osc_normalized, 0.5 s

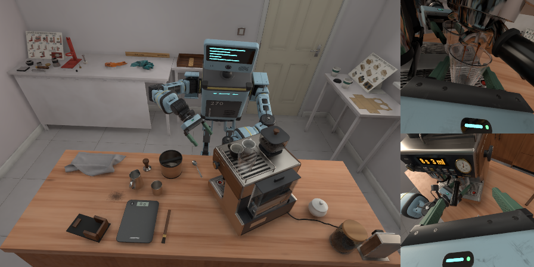R 660 -149 295, 52 65 -56, 78 -63 0, 110. L 749 17 124, 99 8 -14, 8 -100 0, 72. Base. Camera 1509 -165 1075, -75 0 -66, -3 100 3

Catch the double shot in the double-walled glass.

[0.000, 0.000, 0.000, 0.000, 0.000, 0.000, -1.00, 0.000, 0.000, 0.000, 0.000, 0.000, 0.000, -0.14, 0.000, 0.000, 0.000]
